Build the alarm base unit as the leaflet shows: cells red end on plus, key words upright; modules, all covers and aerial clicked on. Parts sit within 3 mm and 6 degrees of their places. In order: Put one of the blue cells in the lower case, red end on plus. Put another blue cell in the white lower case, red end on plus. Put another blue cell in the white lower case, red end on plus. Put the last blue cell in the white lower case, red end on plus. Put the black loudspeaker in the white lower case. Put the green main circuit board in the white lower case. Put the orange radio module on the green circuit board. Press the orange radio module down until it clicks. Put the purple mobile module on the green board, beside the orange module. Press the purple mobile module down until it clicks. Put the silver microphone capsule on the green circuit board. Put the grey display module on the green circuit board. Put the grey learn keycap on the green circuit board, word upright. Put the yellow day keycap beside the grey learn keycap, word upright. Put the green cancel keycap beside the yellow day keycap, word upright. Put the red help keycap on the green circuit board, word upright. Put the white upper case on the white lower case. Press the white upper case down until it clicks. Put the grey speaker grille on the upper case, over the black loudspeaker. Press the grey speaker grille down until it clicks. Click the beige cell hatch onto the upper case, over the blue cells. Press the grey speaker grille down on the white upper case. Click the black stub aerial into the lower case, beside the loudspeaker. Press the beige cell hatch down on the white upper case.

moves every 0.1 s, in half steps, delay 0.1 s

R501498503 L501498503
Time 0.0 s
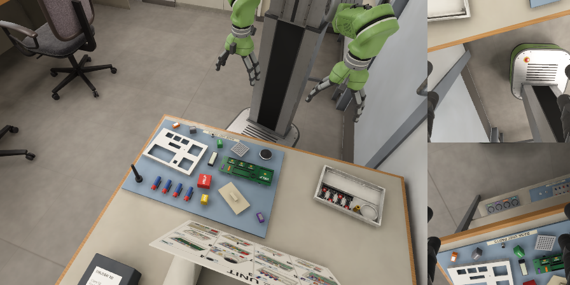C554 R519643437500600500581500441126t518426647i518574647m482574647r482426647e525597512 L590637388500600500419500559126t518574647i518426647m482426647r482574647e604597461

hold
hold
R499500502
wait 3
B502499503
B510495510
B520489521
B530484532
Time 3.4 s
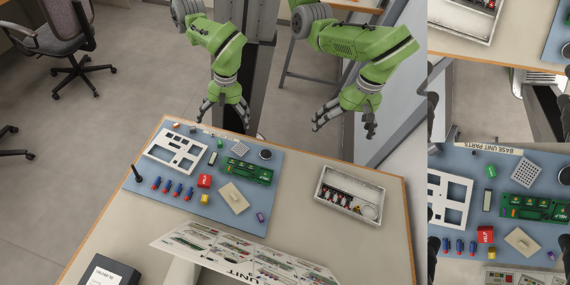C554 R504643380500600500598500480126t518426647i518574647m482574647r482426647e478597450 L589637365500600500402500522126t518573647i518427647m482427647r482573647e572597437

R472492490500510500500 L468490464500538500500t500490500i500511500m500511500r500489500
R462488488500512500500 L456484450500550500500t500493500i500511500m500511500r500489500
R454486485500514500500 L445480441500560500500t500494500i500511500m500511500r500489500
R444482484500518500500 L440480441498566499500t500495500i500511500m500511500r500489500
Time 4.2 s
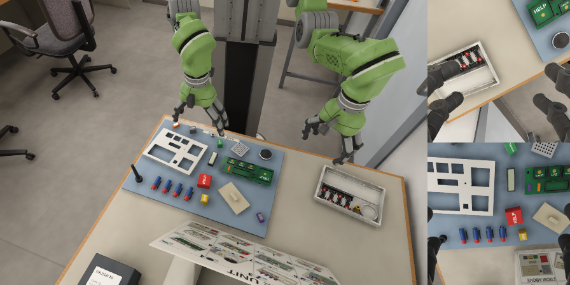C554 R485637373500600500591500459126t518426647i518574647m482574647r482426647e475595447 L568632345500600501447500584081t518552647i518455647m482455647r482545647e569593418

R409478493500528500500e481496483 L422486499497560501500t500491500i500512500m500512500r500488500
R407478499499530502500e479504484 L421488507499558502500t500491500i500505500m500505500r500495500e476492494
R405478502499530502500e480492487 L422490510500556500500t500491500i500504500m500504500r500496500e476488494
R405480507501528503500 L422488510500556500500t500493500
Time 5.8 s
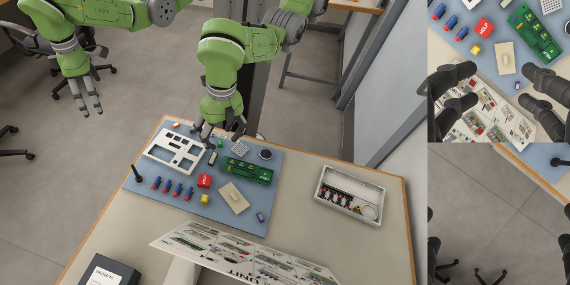C554 R405624391501600500527500404126t518426647i518574647m482574647r482426647e454587445 L498623348501600501594499535044t518530646i518470647m482470647r482530647e541586406

R433492569501528503500 L422488508499558502500
R443494567499524502500 L426488509499556502500
R451496562499522502500 L431490509499552502500
R460496557502520501500 L442490508499544502500
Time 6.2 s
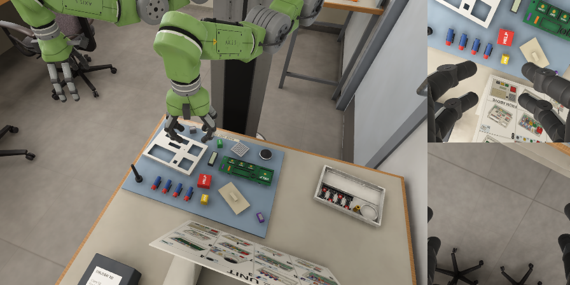C554 R390623405501600499507499400126t518426647i518574647m482574647r482426647e449587448 L481621349501600501600499493044t518530646i518470647m482470647r482530647e530584403

R468496549502516501500 L454492506499536502500
R476496540502514501500 L470494504499524502500
R485498530502510501500 L485496504499514502500
R490498522501506503500 L497498503
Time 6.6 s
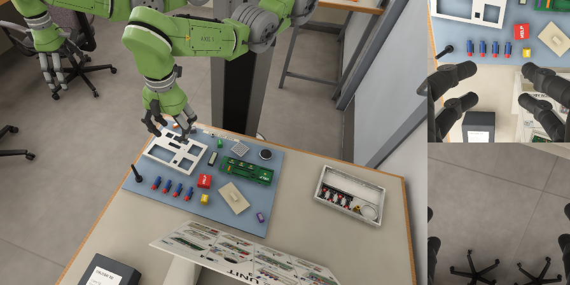C554 R382623415501600500494500400126t518426647i518574647m482574647r482426647e446586450 L470620350501600501594499466044t518530646i518470647m482470647r482530647e523581401

R496498514499504502500 L501498503499502502500
hold
R503498503
hold
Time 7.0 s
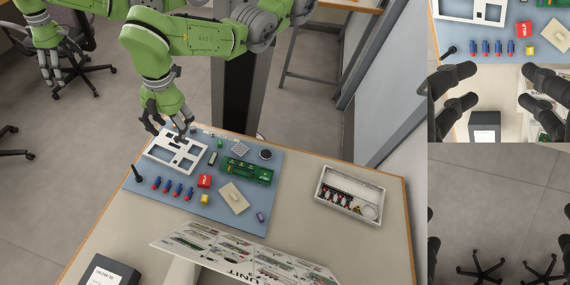C554 R380623418500600500491500400126t518426647i518574647m482574647r482426647e445587451 L469620351500600500593500463044t518530646i518470647m482470647r482530647e522582401

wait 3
R503496503 L506496502
R505496504 L507496503
hold
hold
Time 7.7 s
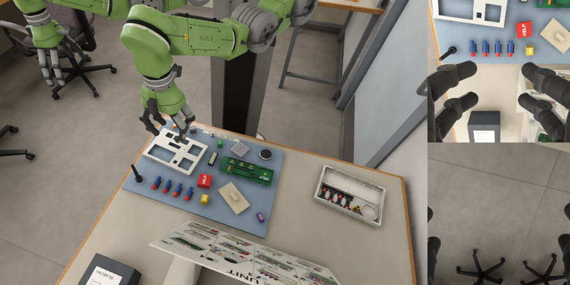C554 R381622419500600500491500400126t518426647i518574647m482574647r482426647e445586451 L469620351500600500593500463044t518530646i518470647m482470647r482530647e522582401

hold
R504502502 L501500503
R504510502e497512497 L501510503e498512499
R502522501e497524497 L504524502e498526499
R502536501e496536498 L504538502e498538499
